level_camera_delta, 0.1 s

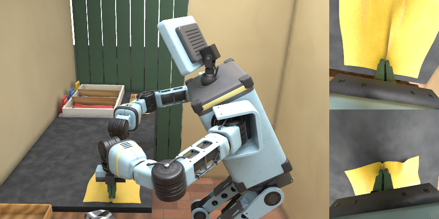R -178 755 1198, 0 100 1, 100 0 -2, 2. L -182 755 1011, 0 100 0, 100 0 0, 2. Base. Camera 1569, 1 36 93, 100 -3 0

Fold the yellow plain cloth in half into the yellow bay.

R500504501500500500499 L501503499500500499501 B500500500
